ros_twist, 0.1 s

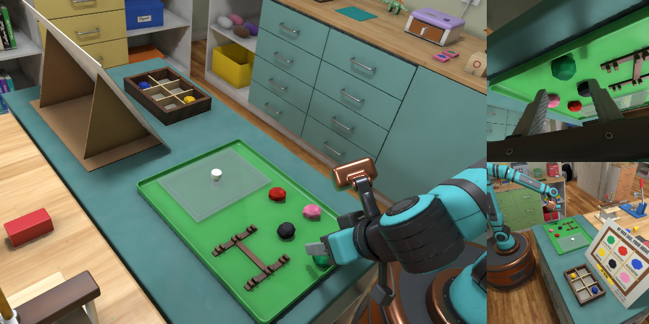R 612 3 53, 17 -57 -80, 96 29 0, 54. Base. Camera 910 406 600, -22 -74 -63, -98 18 12

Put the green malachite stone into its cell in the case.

twist: {linear: {x: 0.000, y: 0.000, z: -0.070}, angular: {x: 0.00, y: 0.00, z: 0.00}}
gripper: {position: 0.054}
cmd_vel: {linear: {x: 0.000, y: 0.000}, angular: {z: 0.00}}
